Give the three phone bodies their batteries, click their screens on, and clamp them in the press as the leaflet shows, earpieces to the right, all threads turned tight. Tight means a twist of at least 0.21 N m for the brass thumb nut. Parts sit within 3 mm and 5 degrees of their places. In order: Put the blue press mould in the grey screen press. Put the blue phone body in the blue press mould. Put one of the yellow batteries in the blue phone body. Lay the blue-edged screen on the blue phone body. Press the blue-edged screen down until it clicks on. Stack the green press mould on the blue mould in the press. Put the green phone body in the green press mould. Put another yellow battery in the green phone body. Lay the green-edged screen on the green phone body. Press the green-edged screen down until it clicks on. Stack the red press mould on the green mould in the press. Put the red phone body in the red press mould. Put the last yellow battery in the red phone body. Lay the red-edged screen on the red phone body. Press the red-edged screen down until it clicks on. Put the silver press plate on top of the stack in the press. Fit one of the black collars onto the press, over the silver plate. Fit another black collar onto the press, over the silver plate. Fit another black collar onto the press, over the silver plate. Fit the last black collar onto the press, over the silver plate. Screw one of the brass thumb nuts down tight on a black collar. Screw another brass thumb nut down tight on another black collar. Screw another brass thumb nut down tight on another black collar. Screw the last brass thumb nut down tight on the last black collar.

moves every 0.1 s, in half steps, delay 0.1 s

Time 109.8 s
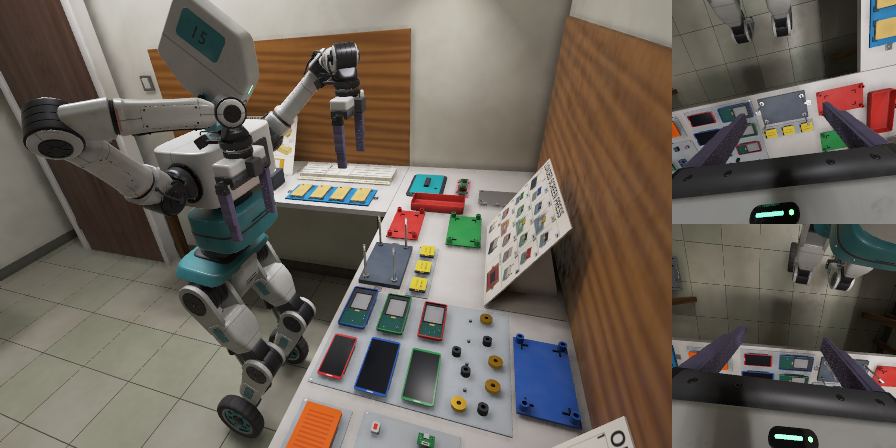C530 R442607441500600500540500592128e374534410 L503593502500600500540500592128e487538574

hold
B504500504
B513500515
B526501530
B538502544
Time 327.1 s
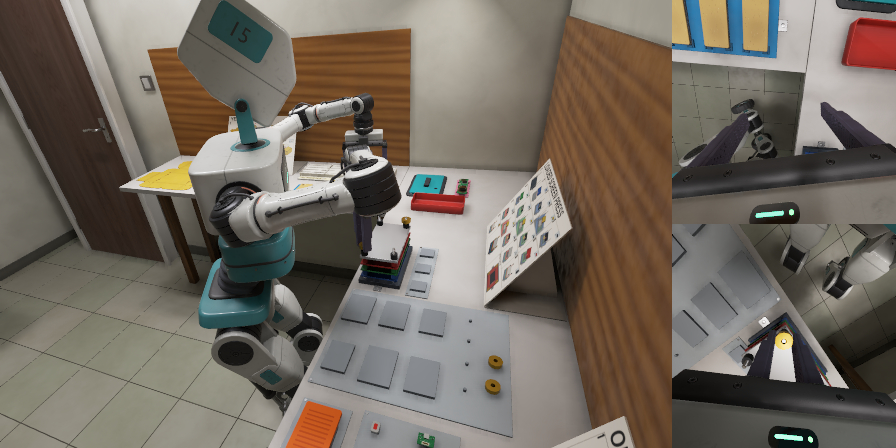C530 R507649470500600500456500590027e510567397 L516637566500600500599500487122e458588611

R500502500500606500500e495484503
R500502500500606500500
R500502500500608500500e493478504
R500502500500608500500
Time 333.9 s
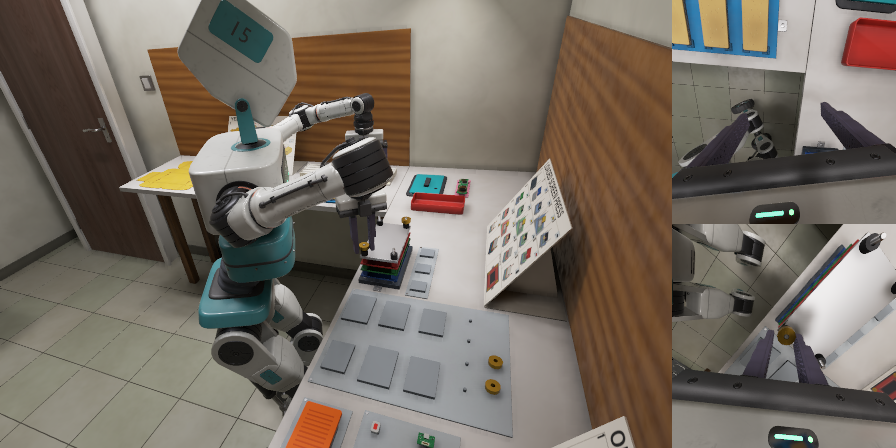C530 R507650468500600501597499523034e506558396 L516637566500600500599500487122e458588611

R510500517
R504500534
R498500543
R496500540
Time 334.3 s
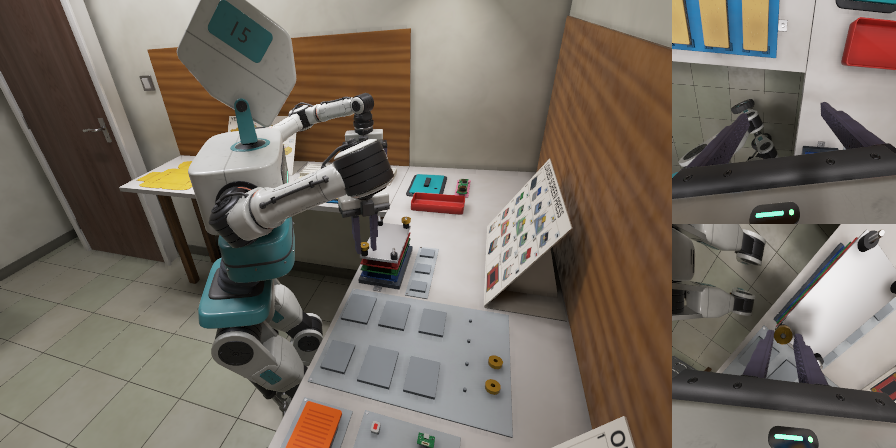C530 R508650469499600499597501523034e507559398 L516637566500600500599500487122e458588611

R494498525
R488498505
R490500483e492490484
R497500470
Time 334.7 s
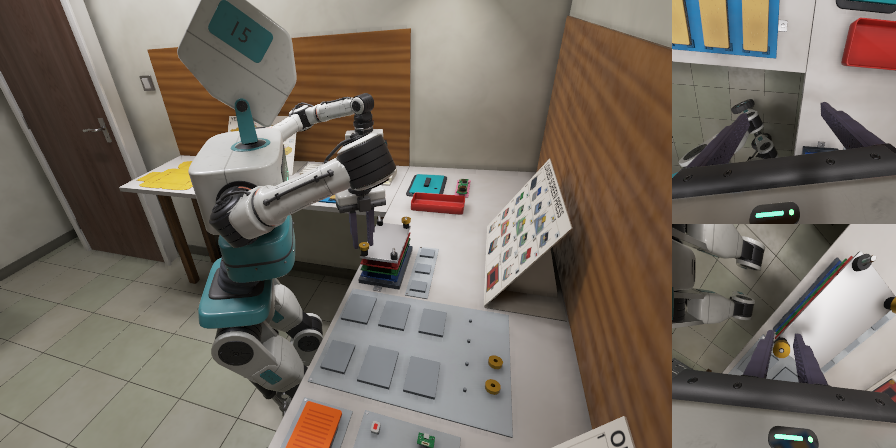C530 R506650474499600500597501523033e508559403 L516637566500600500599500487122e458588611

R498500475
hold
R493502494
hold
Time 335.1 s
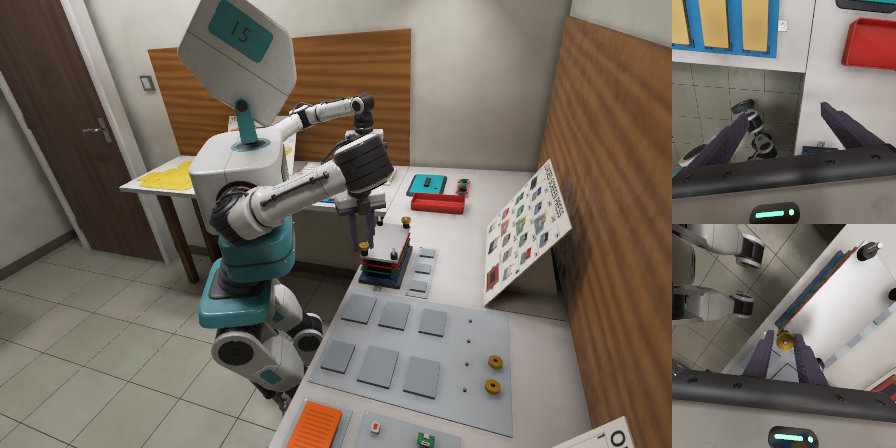C530 R506650471500600501597500522034e507558399 L516637566500600500599500487122e458588611

R496502493
R497502479
R502502467
R506502475
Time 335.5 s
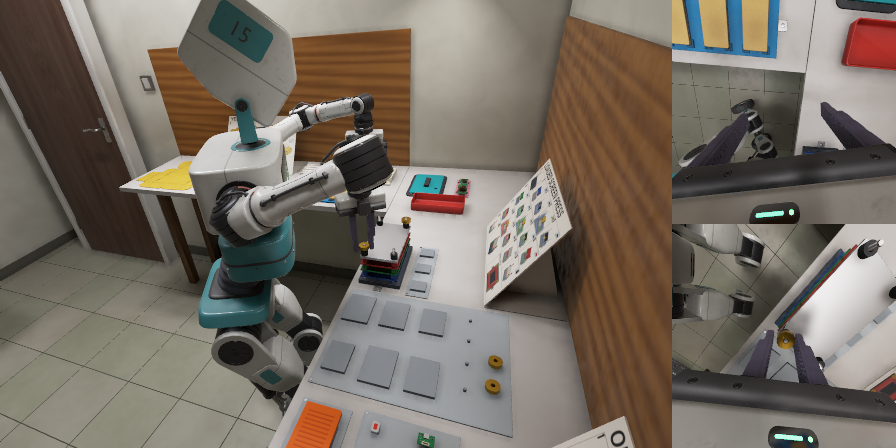C530 R506650469500600501597499522034e506558398 L516637566500600500599500487122e458588611

R508502492
R508500516
R504500534
R498500541
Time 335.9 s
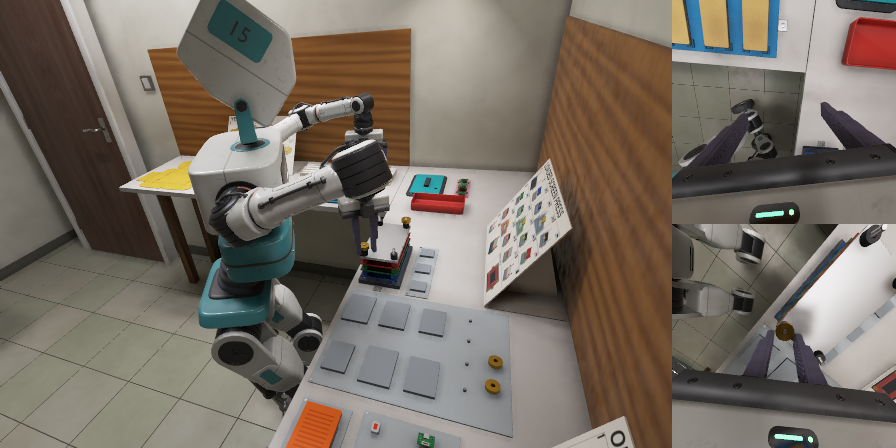C530 R508650468499600500597501522033e506559396 L516637566500600500599500487122e458588611

R496500540
R494498525
R488498505
R490500481
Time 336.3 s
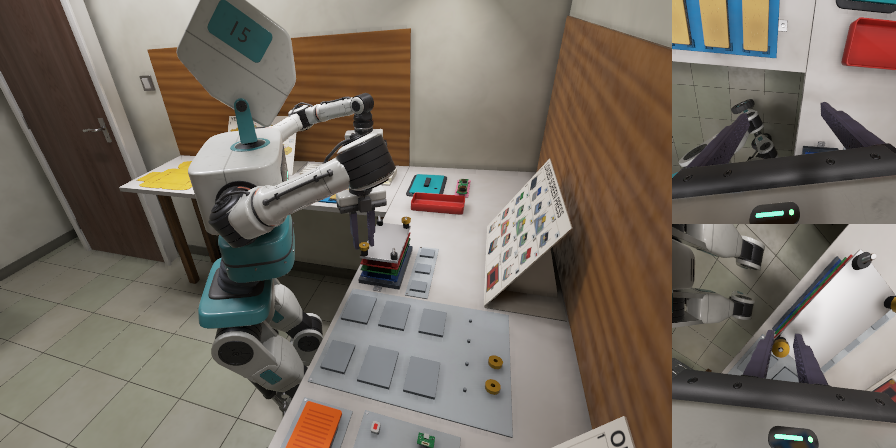C530 R507650474499600499597501523033e508559404 L516637566500600500599500487122e458588611

R498500467
R500500457
R504500460e486498464
R507502473
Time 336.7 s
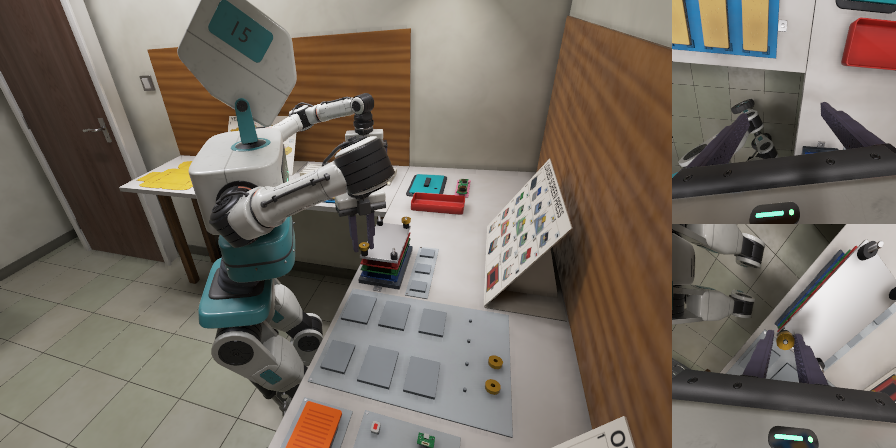C530 R507650470500600501597500523034e507559398 L516637566500600500599500487122e458588611

R508502492
R508500516
R504500534
R496500540
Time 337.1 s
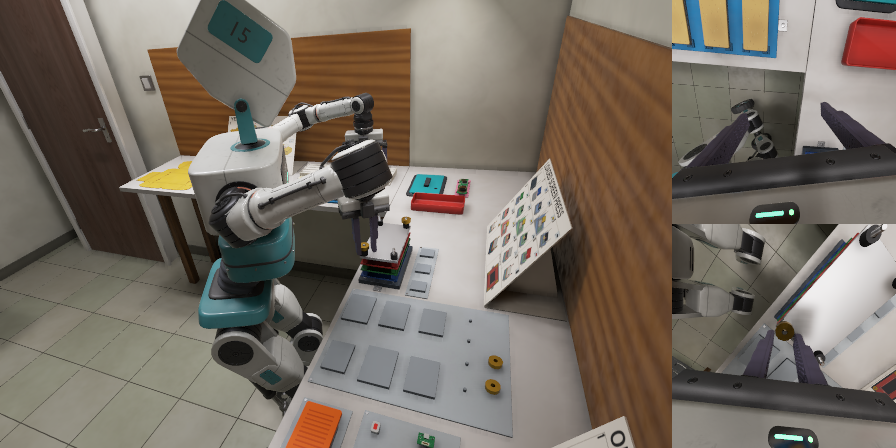C530 R508650468500600500597500523033e506559397 L516637566500600500599500487122e458588611

R496500540
R494500525
R488500505
R490498481
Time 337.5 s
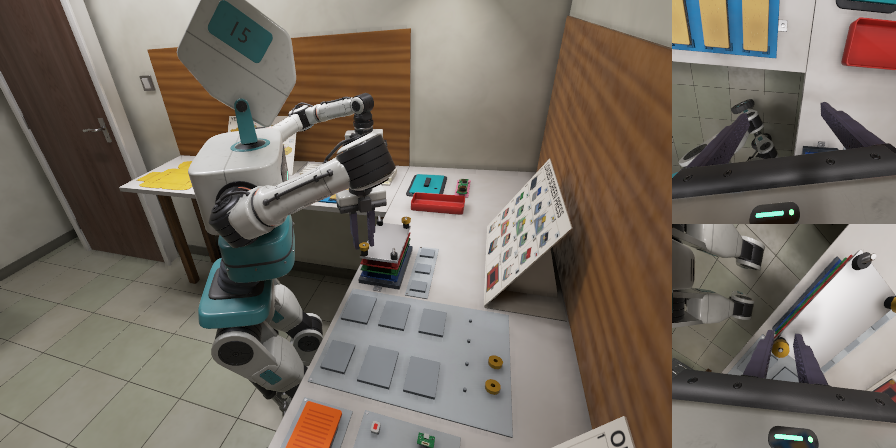C530 R507650475499600500597501523033e508559404 L516637566500600500599500487122e458588611

R498498467
R500500457
R504500458
R507502473e493498480
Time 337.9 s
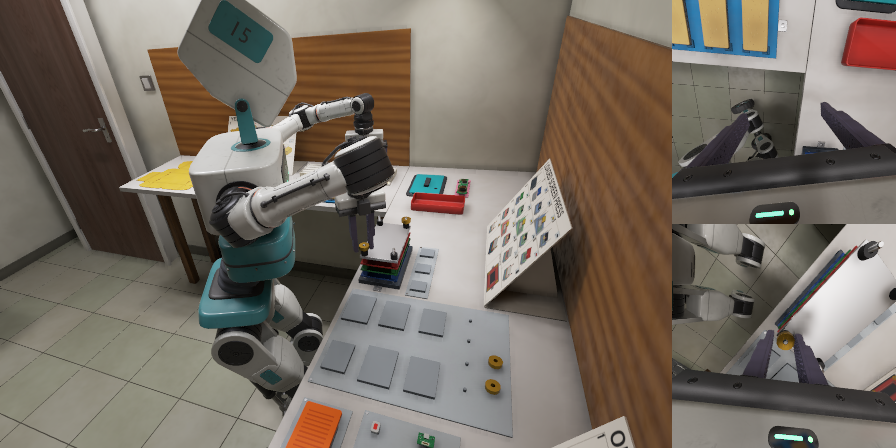C530 R506650470500600501597500523034e507559398 L516637566500600500599500487122e458588611

R508502492
R510500519
R504500534
R496500540
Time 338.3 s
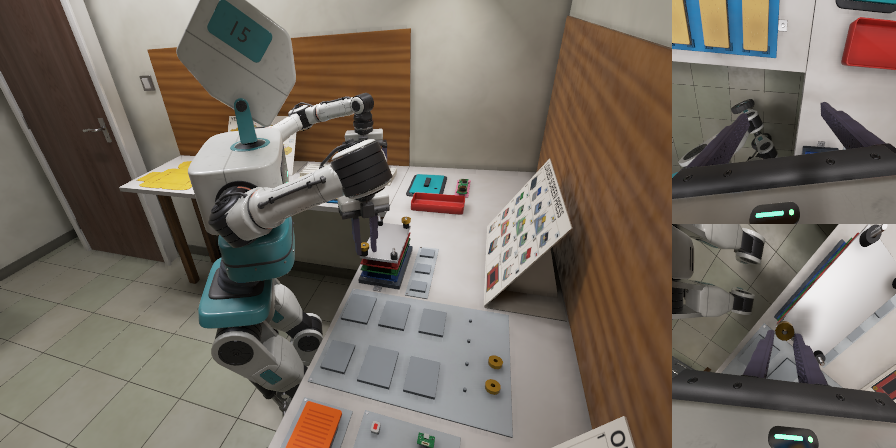C530 R508650468499600500597500523033e506559397 L516637566500600500599500487122e458588611

R495500538
R494500525
R490500506
R490500483
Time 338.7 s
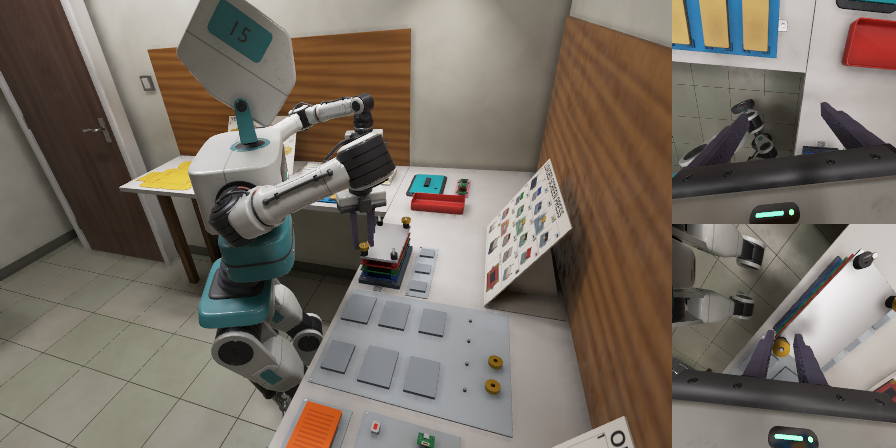C530 R507650475499600499597501522033e508558404 L516637566500600500599500487122e458588611

R498500467
R502500457
R504500458
R506500475
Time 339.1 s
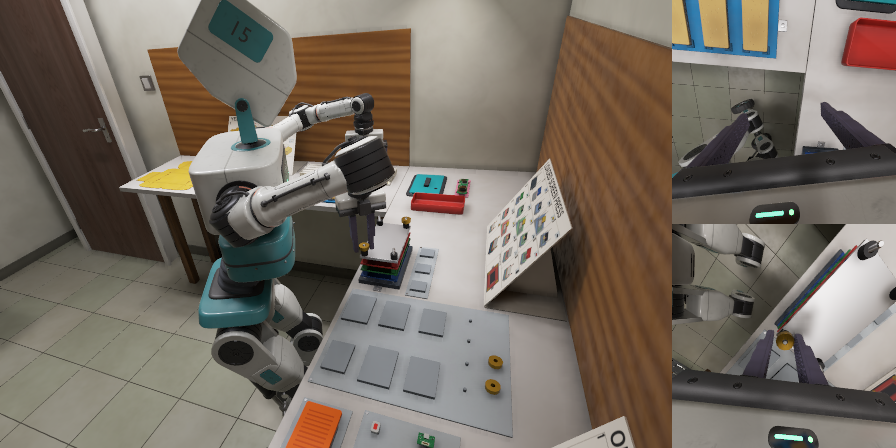C530 R507650469500600500597500522034e507559398 L516637566500600500599500487122e458588611

R510500494
R510500519
R504500534e507492537
R498500541
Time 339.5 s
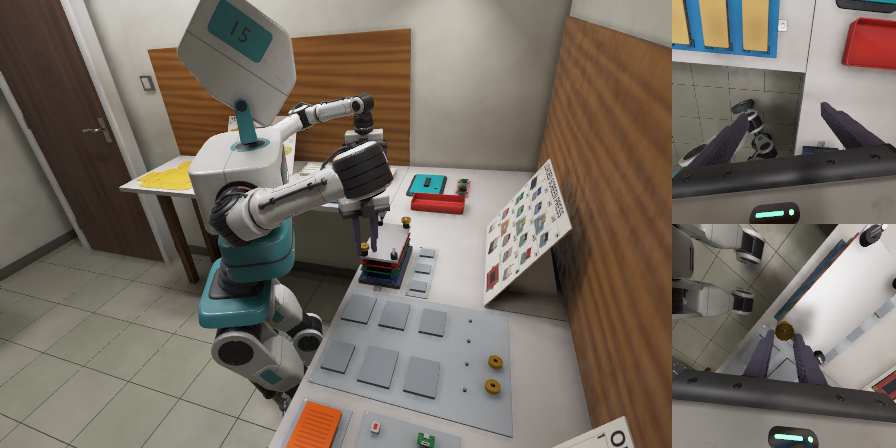C530 R508650468499600500597501523033e507559396 L516637566500600500599500487122e458588611

R495500538
R494500525
R490498506
R490498483
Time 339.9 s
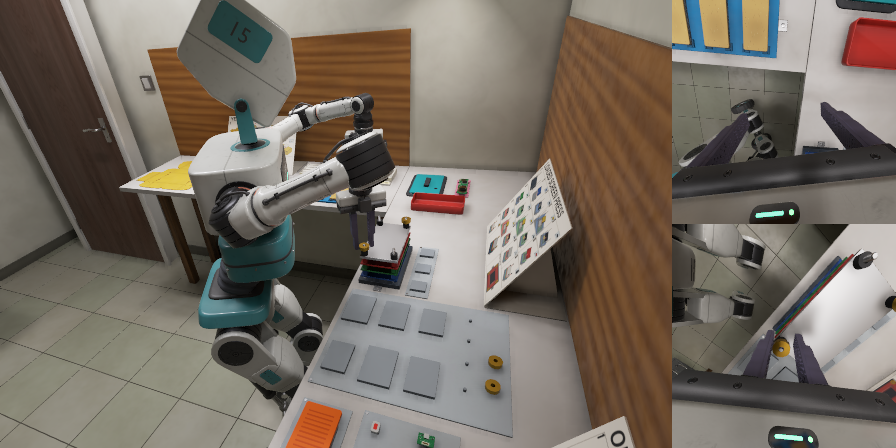C530 R507650475499600499597501522033e508558404 L516637566500600500599500487122e458588611

R496500466
R502502459
R504502460
R507502473
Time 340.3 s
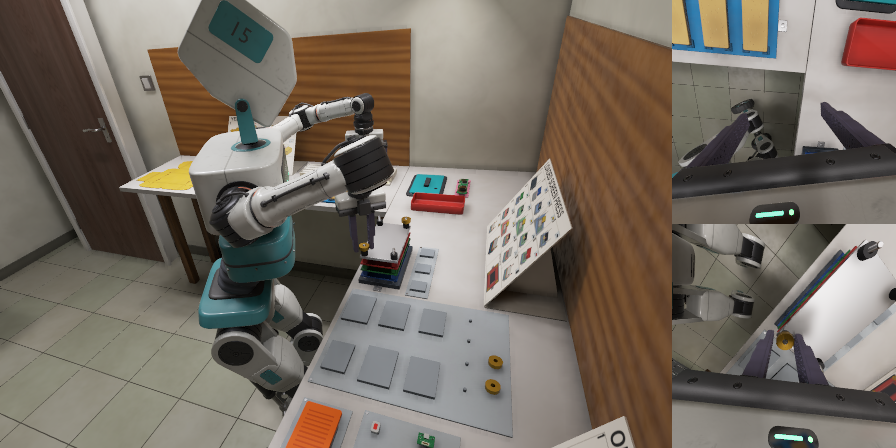C530 R507650470500600501597500523034e507558398 L516637566500600500599500487122e458588611

R509502490
R509502515
R503500530
R494500523
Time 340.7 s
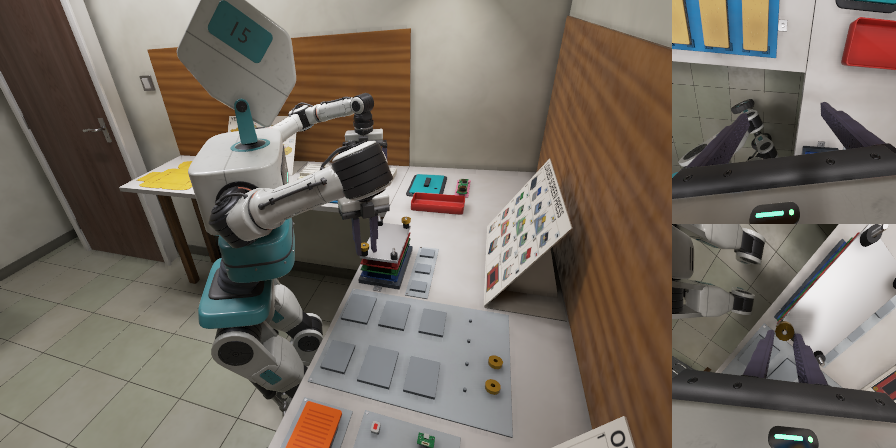C530 R508650468499600500597501523033e506559396 L516637566500600500599500487122e458588611

R493498513
R495500503
hold
hold
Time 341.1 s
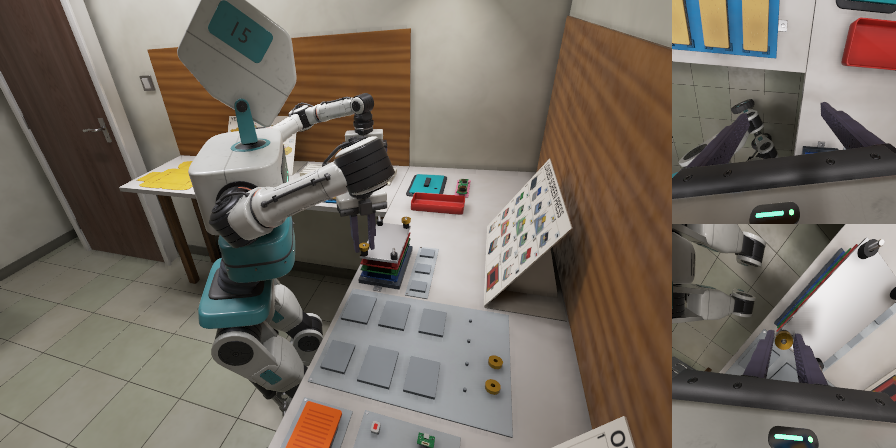C530 R507650471499600500597501523033e507559400 L516637566500600500599500487122e458588611

R500500500500500498481
hold
hold
hold
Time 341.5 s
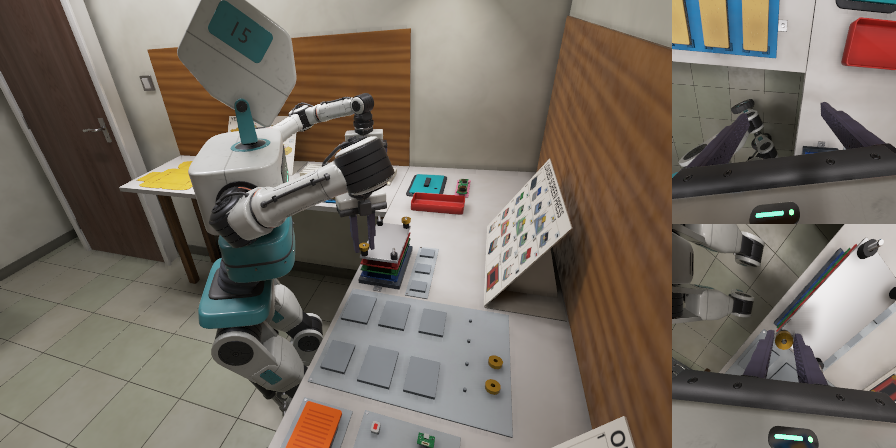C530 R507650471500600500597500523029e507559399 L516637566500600500599500487122e458588611

hold
hold
R500500500500538502500e495486503
R500500500500574500500
R500500500500588500500
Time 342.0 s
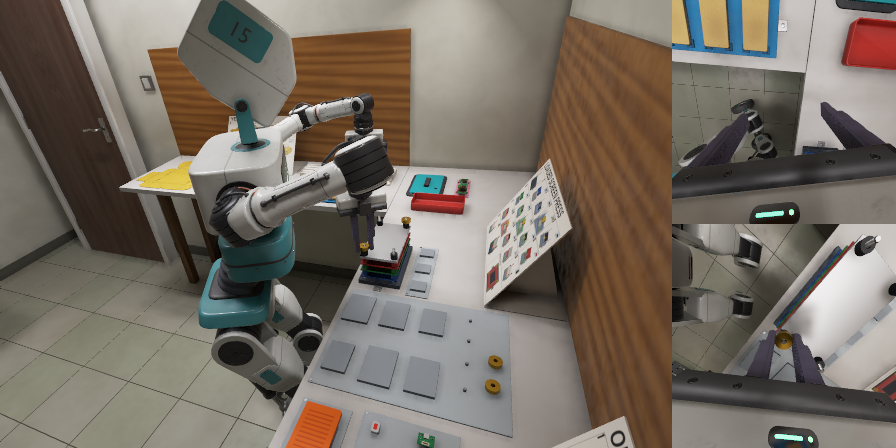C530 R507650471500600500598500520028e507558400 L516637566500600500599500487122e458588611

R500500500500588500500
R500500500500590500500e490476508
R500500500500590500500
R500500500500590500500
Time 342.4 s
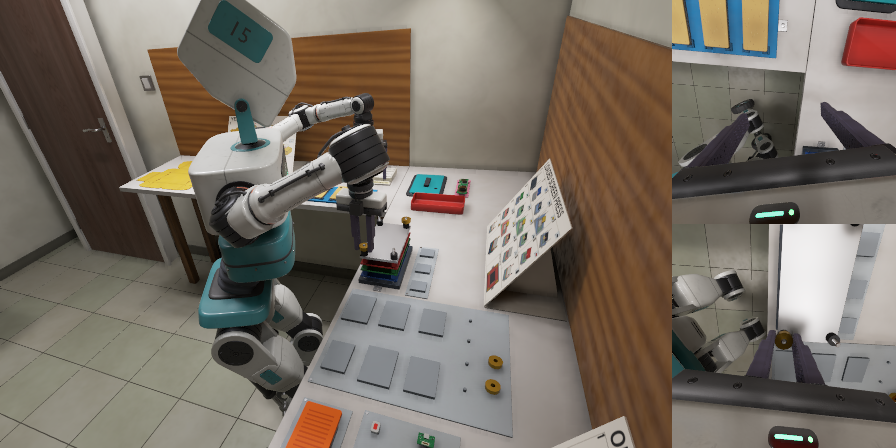C530 R507650471500600500587500450029e505553401 L516637566500600500599500487122e458588611

R500498500500590500500
R500498500500590500500e485470513
R500498500500582498500
R500498500500552498500
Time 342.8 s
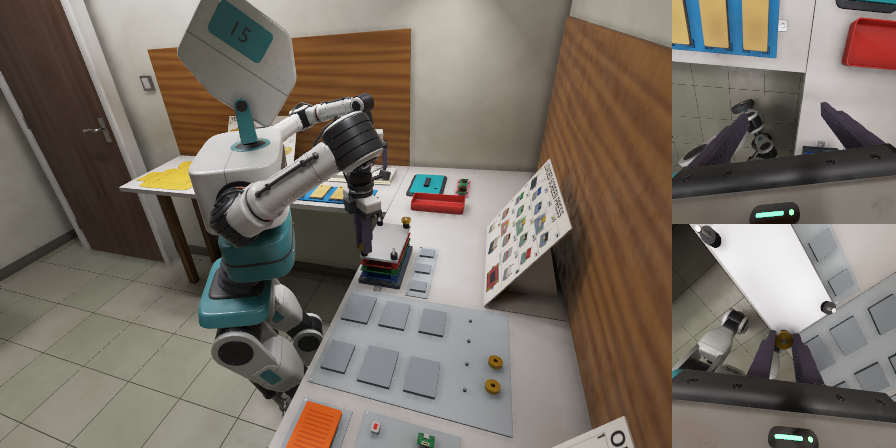C530 R507650471499600500537500407027e502548404 L516637566500600500599500487122e458588611

R500498500500522500500
hold
hold
R500500500500540500500
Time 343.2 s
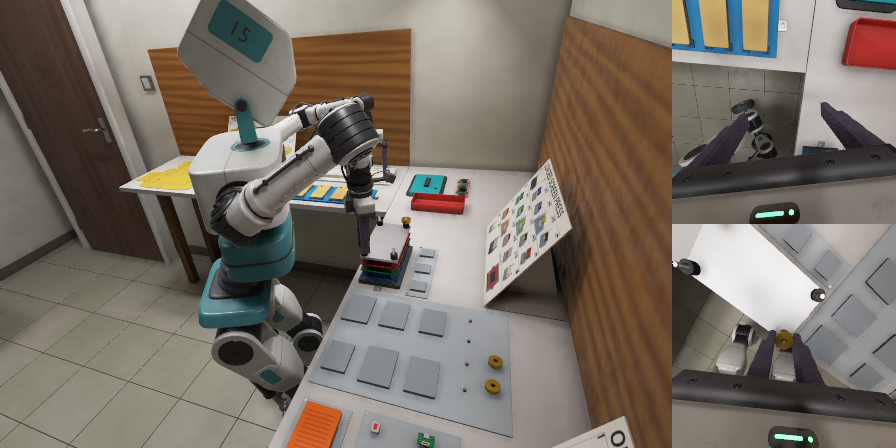C530 R507650471500600500516500401028e501546405 L516637566500600500599500487122e458588611

R500500500500576500500
R500500500500588500500
R500498500500584500500
R500498500498554500500
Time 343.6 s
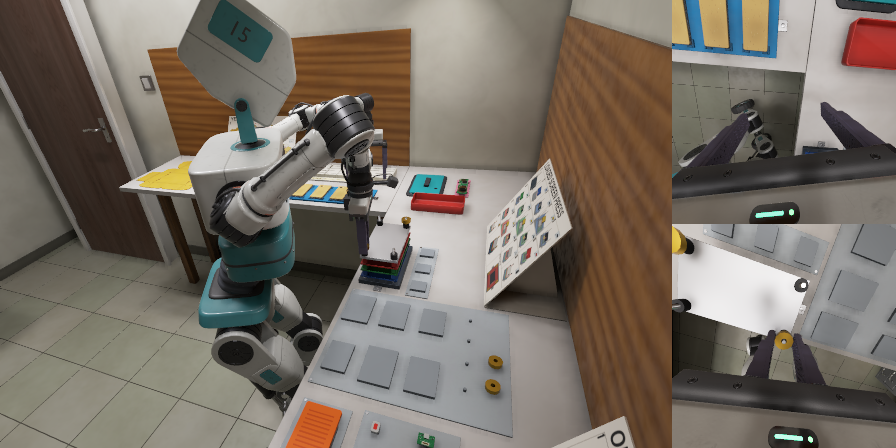C530 R507650471500600501473500404029e499543407 L516637566500600500599500487122e458588611

R500500500498520500514
R500500500500504500500
hold
hold
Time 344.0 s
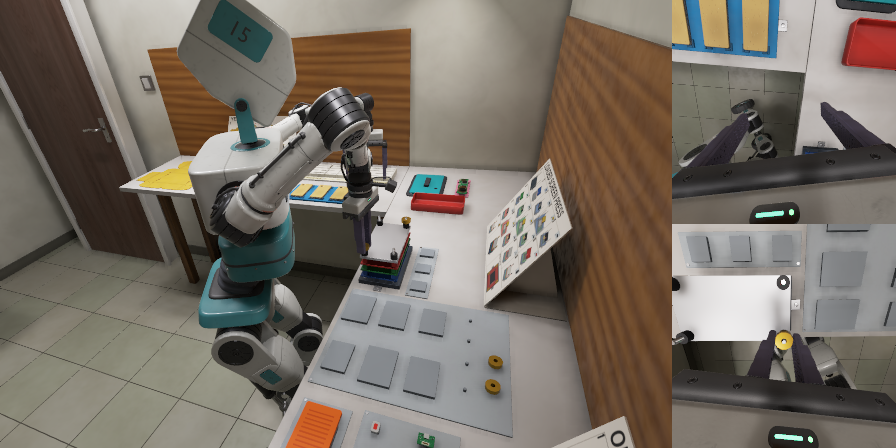C530 R507650471500600500451500413027e498541409 L516637566500600500599500487122e458588611

hold
hold
R500496500
R500474500
R500452498500498500500
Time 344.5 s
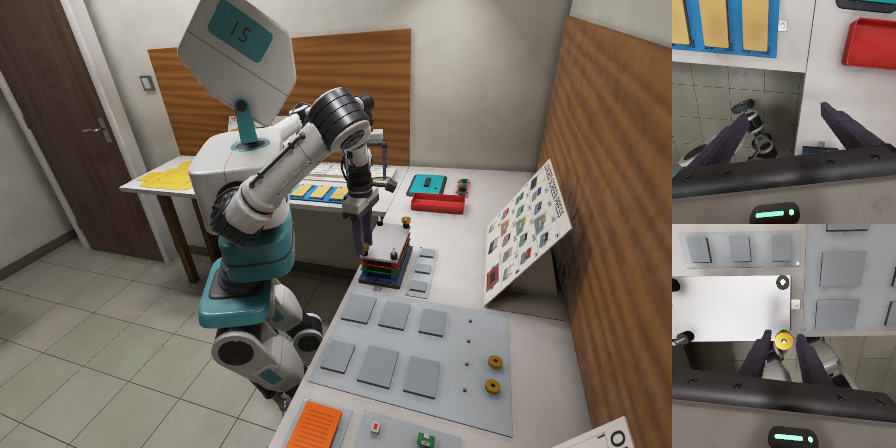C530 R507650471500600500451500413042e498541409 L516637566500600500599500487122e458588611

R510448486500494500500
R521458472500488500500
R539476452500478500500
R551496436500470502500e496524439
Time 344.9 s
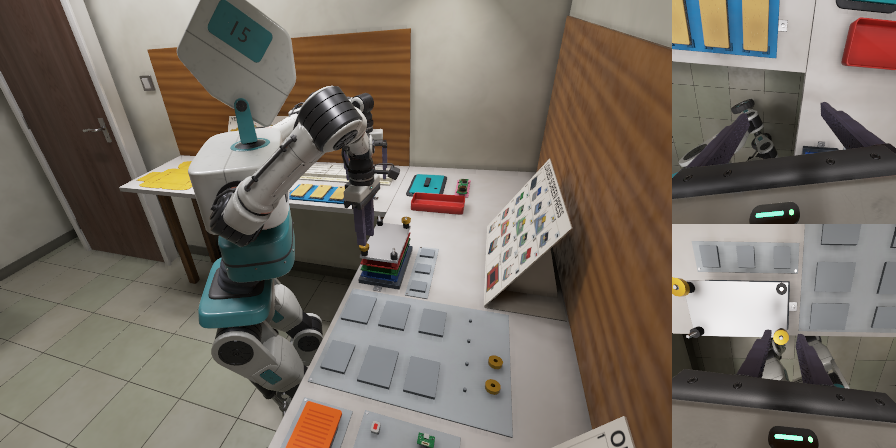C530 R508641469500600500453500411042e494539402 L516637566500600500599500487122e458588611

R559512426498466501500
R562522423498464500500e508550434
R562528423500464498500e509564430
R562532423500464500500e505562439
